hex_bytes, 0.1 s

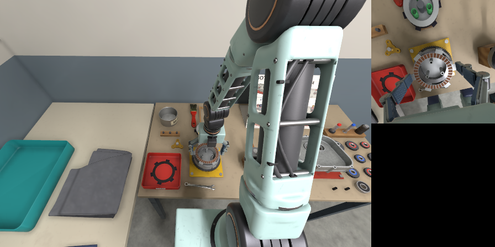R 98 655 366, 0 100 0, 100 0 -1, 126. Base. Camera 753, 0 77 63, 100 0 0

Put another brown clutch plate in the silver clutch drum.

7FE80080F800800800247800800800
